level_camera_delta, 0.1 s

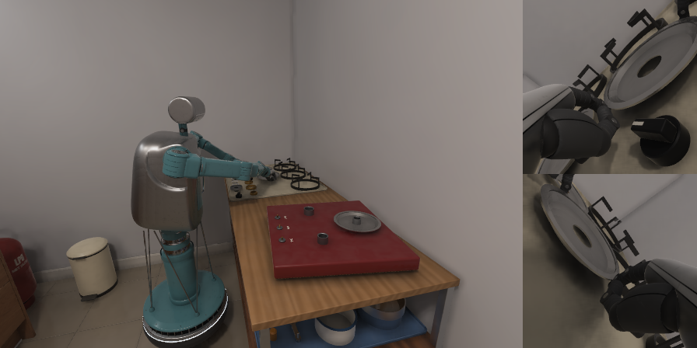R 56 520 1490, 32 92 22, 39 -34 86, 0, tips 32 78 95, 26 107 123, 5 40 64. L -93 520 1681, 29 94 18, -87 34 -35, 0, tips 33 -78 95, 26 -109 122, 5 -40 64. Base. Camera 529, -1 29 96, 100 5 0

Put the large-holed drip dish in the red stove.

R500469475500503500500t500500500i505505498m500500500 L508470474500505500500t500500500i504498499m500501500 B500500500
